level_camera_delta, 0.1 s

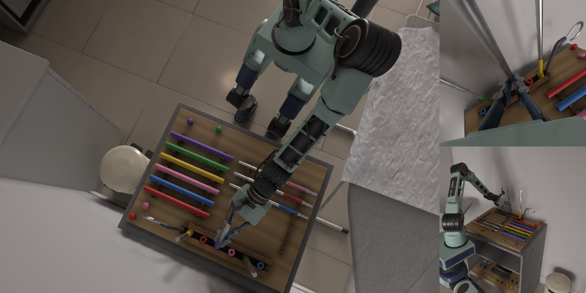R 1 937 -68, -51 56 -65, -74 10 67, 10. Base. Camera 1100, -1 97 22, 100 1 0

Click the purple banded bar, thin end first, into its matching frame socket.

R499507500500500500490 B500500500
